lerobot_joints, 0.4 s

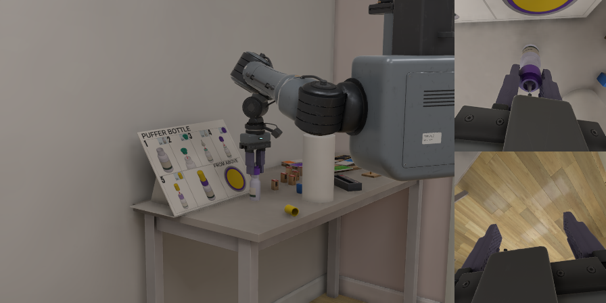R joints -24 145 22 83 -83 50 109, 483 -437 360, 0 0 -100, 0 -100 0, 94. L joints 104 9 -121 54 -74 28 154, 637 150 102, 0 0 -100, 32 -95 0, 32. Torso joints 467. Base. Camera -1174 918 510, 92 -34 -17, -35 -94 0
{"right_j1.pos": -23.9, "right_j2.pos": 145.5, "right_j3.pos": 22.4, "right_j4.pos": 82.5, "right_j5.pos": -83.1, "right_j6.pos": 50.3, "right_j7.pos": 109.1, "right_grip.pos": 100, "left_j1.pos": 103.9, "left_j2.pos": 8.9, "left_j3.pos": -121.0, "left_j4.pos": 53.9, "left_j5.pos": -74.2, "left_j6.pos": 27.7, "left_j7.pos": 153.5, "left_grip.pos": 34, "t1.pos": 467.2, "forward.pos": 0.0, "left.pos": 0.0, "turn_left.pos": 0.0}

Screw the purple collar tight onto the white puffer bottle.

{"right_j1.pos": -23.8, "right_j2.pos": 145.4, "right_j3.pos": 22.4, "right_j4.pos": 82.6, "right_j5.pos": -83.1, "right_j6.pos": 50.3, "right_j7.pos": 109.2, "right_grip.pos": 100, "left_j1.pos": 103.4, "left_j2.pos": 9.2, "left_j3.pos": -120.8, "left_j4.pos": 54.3, "left_j5.pos": -73.8, "left_j6.pos": 27.1, "left_j7.pos": 153.8, "left_grip.pos": 29, "t1.pos": 467.2, "forward.pos": -0.1, "left.pos": -0.1, "turn_left.pos": 0.0}
